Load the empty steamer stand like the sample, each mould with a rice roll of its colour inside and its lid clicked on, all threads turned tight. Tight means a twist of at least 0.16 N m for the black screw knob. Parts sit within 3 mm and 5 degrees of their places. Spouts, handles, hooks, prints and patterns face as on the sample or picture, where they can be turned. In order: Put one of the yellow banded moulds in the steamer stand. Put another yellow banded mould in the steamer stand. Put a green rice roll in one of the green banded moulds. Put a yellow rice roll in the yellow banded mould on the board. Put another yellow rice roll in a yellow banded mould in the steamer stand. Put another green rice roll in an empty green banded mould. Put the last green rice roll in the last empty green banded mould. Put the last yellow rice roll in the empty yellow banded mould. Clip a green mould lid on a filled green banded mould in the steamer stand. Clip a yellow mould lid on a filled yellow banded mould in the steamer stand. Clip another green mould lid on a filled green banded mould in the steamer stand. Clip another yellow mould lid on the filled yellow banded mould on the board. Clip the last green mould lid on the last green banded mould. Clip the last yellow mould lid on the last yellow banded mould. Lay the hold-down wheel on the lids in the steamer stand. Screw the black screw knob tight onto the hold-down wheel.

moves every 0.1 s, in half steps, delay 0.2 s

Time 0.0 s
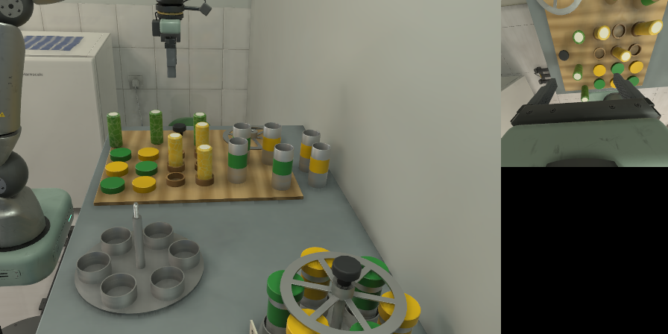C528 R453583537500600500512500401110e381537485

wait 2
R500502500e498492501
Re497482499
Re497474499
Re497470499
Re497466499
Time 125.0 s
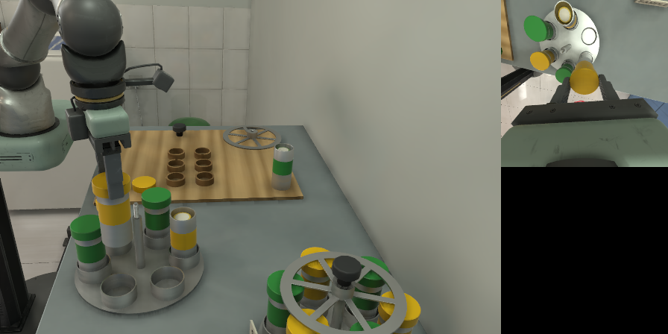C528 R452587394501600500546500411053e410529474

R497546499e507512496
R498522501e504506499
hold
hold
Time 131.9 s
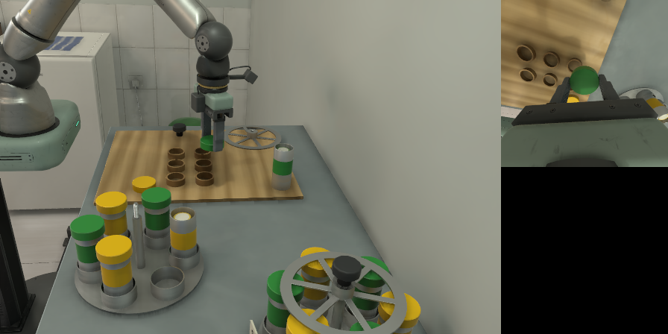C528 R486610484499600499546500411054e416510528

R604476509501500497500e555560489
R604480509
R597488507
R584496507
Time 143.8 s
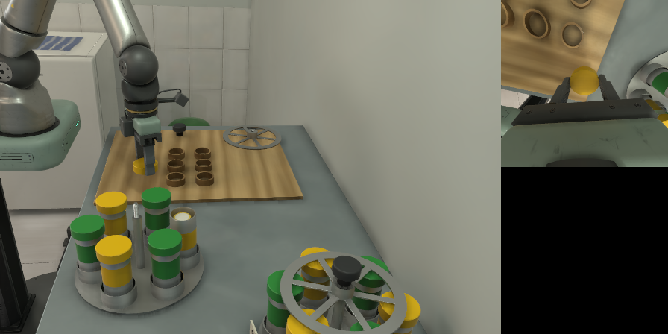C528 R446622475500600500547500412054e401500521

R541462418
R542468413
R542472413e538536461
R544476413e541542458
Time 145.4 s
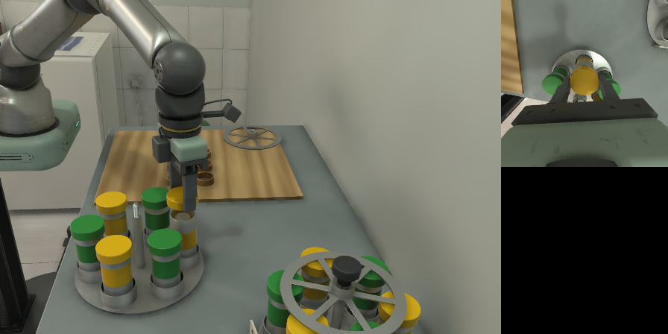C528 R475606417500600500547500412054e422530488

R500534500
R500526500499500498500
R500522500
R498522501
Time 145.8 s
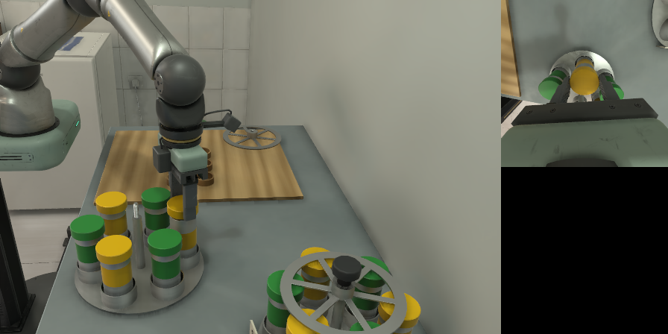C528 R475612417500600500547500412054e422531488

R500522500
R500520500
R500530500
R500534500
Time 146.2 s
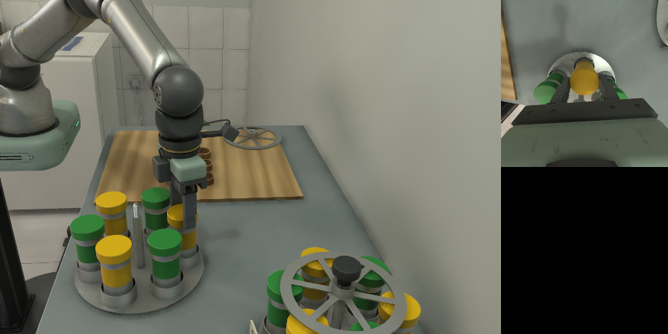C528 R475615417501600499547499412054e423532487

R500536500
R500532500
R500518500
R498504501e506504505
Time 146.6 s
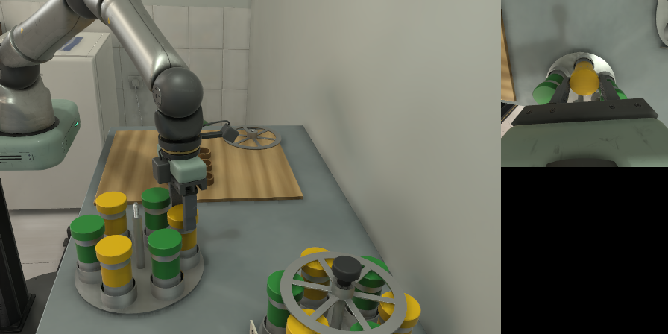C528 R475616417501600499547499412054e423532487

R498488501
R500476500
R500478500
hold
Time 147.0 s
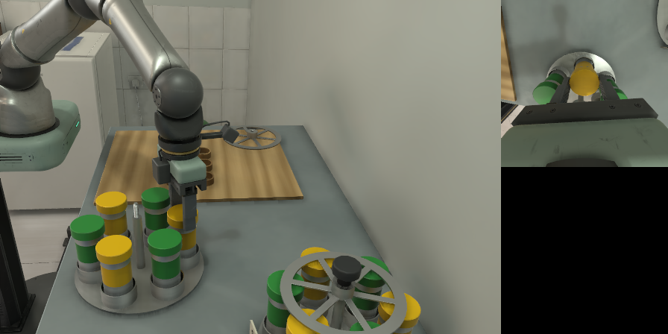C528 R475616417501600500547499412054e423532488

R500496500
hold
hold
R500504500
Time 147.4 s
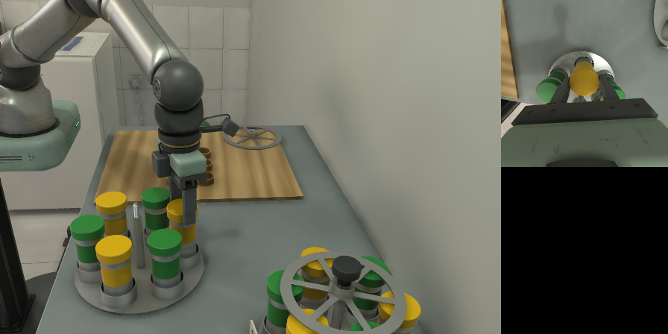C528 R475613417501600500547499412054e423531488

R500510500
R500512500
R500510500
R500510500
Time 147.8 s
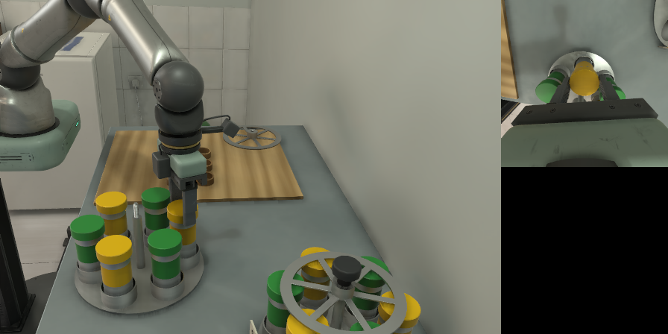C528 R475614417501600500547499412054e423532488

R500510500500500500513
R498506501
hold
hold
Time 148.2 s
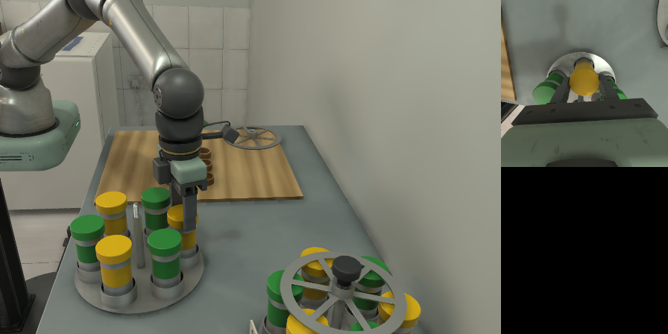C528 R475616417501600500547499412055e423532488

R500496500
R500482500
R501466502
R504460513
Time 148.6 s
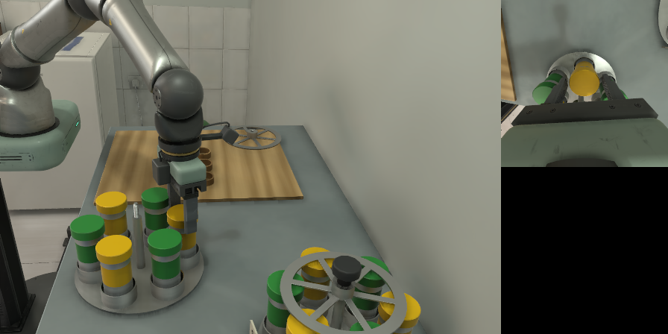C528 R475616417501600500547499412067e423532488

R508466531500500500479
R513478561
R519488586
R526496601
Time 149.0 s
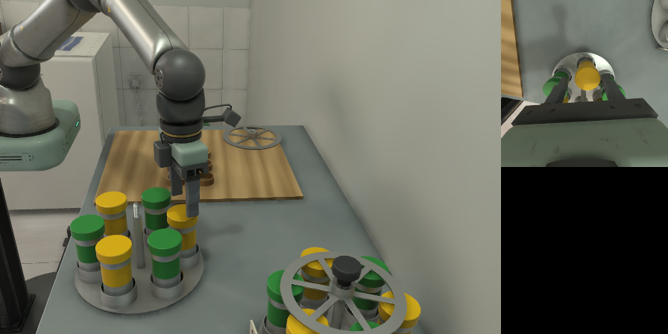C528 R475609420501600500547499412062e422528491

R524502603
R524506603e502474565
R524508603e503480564
R524510603
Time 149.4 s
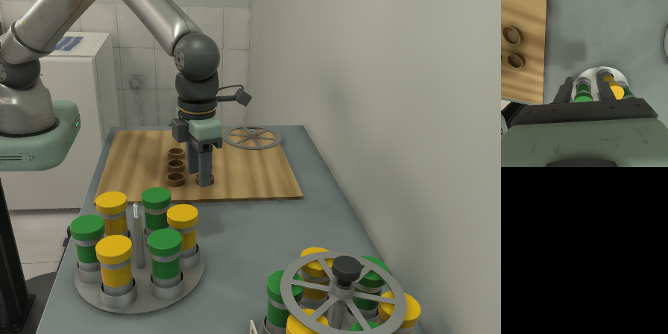C528 R480607441501600499547499412046e421520504

R524510602
R524512603
R524512603501500502500
R524514602
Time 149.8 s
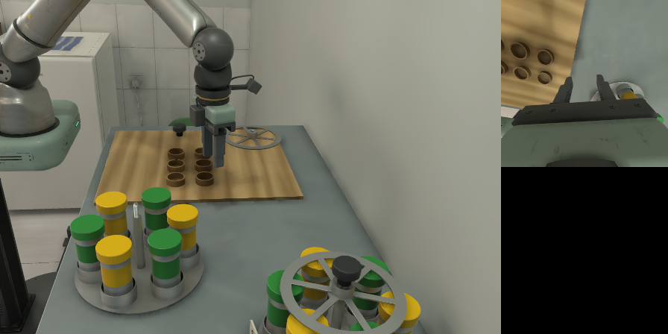C528 R486609465501600499547499412046e421515518

R524514603
R524514603
R524514603e504504551
R524516602e506506551
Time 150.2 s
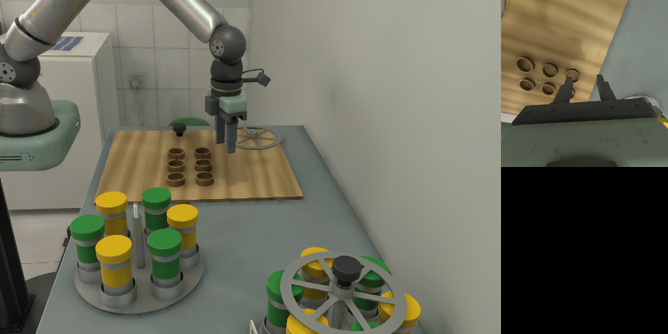C528 R491612488500600499547500411046e421514529

R524516603e504508547
R524516602e506512546
R524516603e506514546
R524518603e508518546
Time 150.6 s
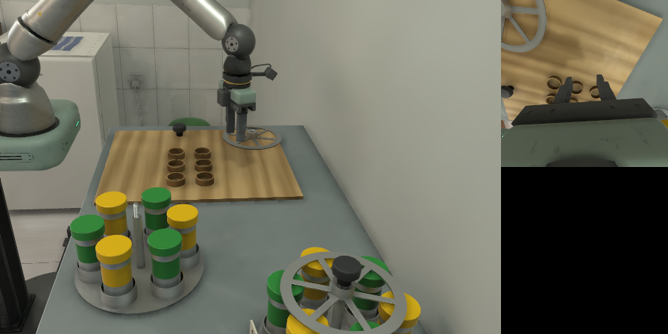C528 R497616511500600500547500411046e422515540

R524520602e510522545
R524520602e510524545
R523522600502500499500e512528544
R522524596
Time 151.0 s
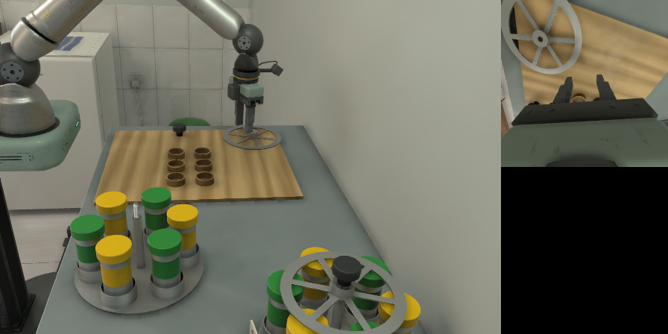C528 R501619531500600499546500411046e424519550

R519526586
R513528561
R507526529
R503514510
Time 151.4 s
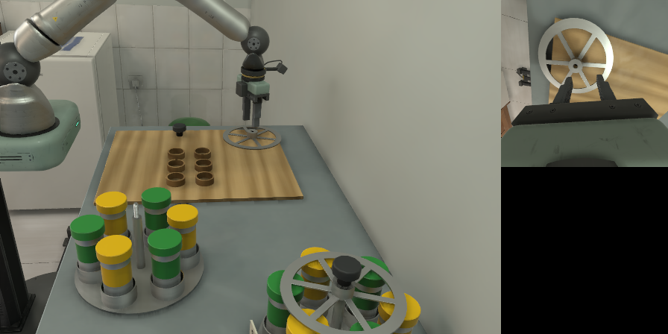C528 R507625555500600500546500411046e426526560

hold
hold
hold
R501510497
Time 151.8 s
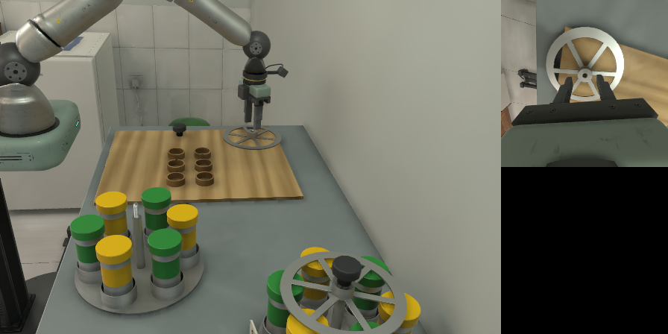C528 R508629560500600500546500411046e428528561

R501520497
R500530500
R500534500
R500526500
